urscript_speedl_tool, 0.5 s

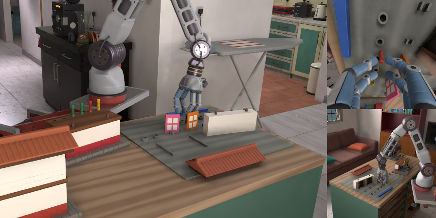R 110 544 1501, -19 97 -18, 70 0 -72, 16, tips 19 -15 147, 18 16 147, -18 16 147, -18 -17 146. Base. Camera 603, 2 34 94, 100 -5 0

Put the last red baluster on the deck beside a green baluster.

speedl(in_tool([0.000, 0.000, 0.000, 0.00, 0.00, 0.00]), a=5)
rq_move(247)
set_thumb([0.000, 0.008, 0.000])
set_index([0.000, -0.011, -0.003])
set_middle([0.000, -0.009, 0.000])
set_ring([0.000, 0.006, -0.002])
set_base([0.000, 0.000, 0.000])
